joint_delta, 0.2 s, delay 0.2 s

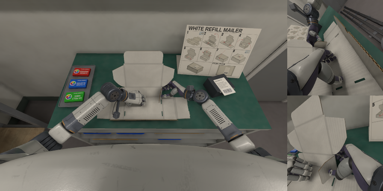R joints 6 31 -25 89 86 -33 5, 513 -110 850, -4 84 -54, 100 5 2, 44, tips 15 15 124, 21 74 125, 4 74 125, -12 73 122, -28 77 109. L joints 17 27 -44 103 47 -62 -47, 441 50 820, 21 4 -98, -9 100 2, 66, tips 15 -6 125, 21 -88 125, 4 -88 126, -13 -88 121, -28 -90 109. Torso joints 790. Base. Head 0 60. Camera 114 1 1485, 50 0 -86, 0 -100 0

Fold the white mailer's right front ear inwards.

R448576557537552479452498t500503500i500500500m500501500r500502500l500500500 L503492491487483494505505t500500500i502490499m500500500r500500500l500500500 B500500500
